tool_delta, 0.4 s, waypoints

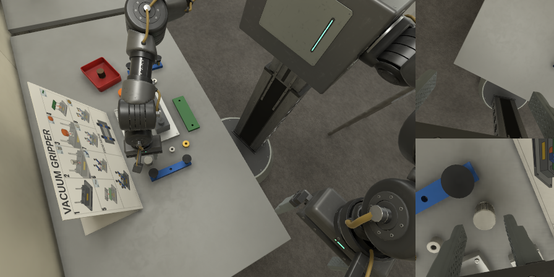R -120 774 293, 0 100 0, -98 0 -21, 46. L 226 406 23, 0 100 0, -68 0 73, 110. Base. Camera 840, 11 89 44, 99 -12 0

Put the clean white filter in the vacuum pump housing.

R500500532500500500500 L500500500 B500500500
